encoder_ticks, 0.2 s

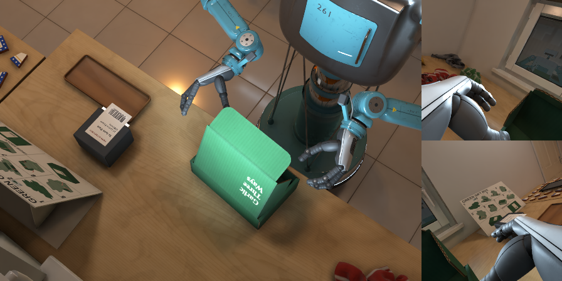R joints 24 42 -60 124 -38 -75 157, 488 -163 133, 80 49 -34, 53 -84 5, 96, tips 15 -12 123, 21 105 124, 4 106 126. L joints 16 37 -44 132 -26 -69 135, 483 150 171, 72 -57 -39, -63 -77 -4, 50, tips 15 -15 124, 21 -79 125, 4 -79 125. Torso joints 364. Base. Camera 992 265 1382, -32 -27 -91, -60 80 -2
2322,2522,1360,3462,1621,1197,3830,96,15,-12,123,21,105,124,4,106,126,2231,2474,1553,3553,1755,1263,3585,50,15,-15,124,21,-79,125,4,-79,125,364,0,0,2048

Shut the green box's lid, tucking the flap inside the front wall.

2363,2570,1412,3373,1689,1411,3808,96,15,-12,124,21,106,124,4,106,126,2355,2446,1546,3603,1885,1147,3457,50,15,-15,124,21,-79,125,4,-80,125,364,0,0,2048
